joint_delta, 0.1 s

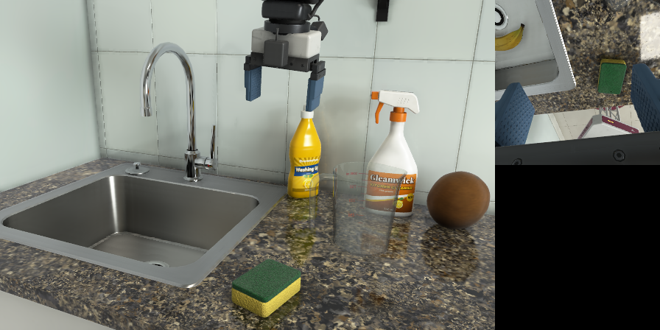R joints -35 5 13 94 5 60 0, 666 470 280, 6 14 -99, 55 -83 -9, 94. Camera 273 -94 366, 48 83 -28, 87 -50 1

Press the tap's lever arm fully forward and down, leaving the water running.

R478527506476530472411500
